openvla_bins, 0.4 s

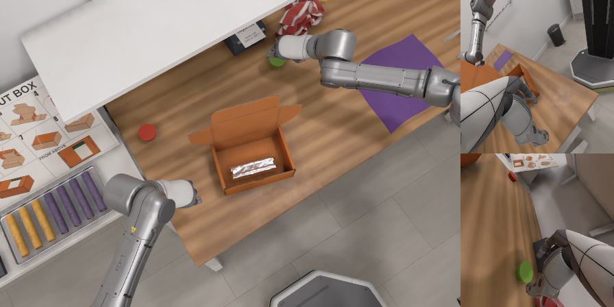R 163 -296 1220, -4 -9 100, -98 -18 -5, 37, tips 13 14 134, 17 88 135, 7 47 80, -11 44 71. L -131 134 1017, -15 28 95, -95 22 -22, 41, tips 12 -12 134, 16 -90 135, 7 -47 80, -11 -43 71. Base. Camera 1136, -3 -32 -95

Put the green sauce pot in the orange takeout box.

121 115 138 158 131 95 92 128 128 128 128 128 128 128 128 128 128 128 128 128 128 128 128 128 128 100 128 128 128 128 128 128 128 128 128 128 128 128 128 128 128
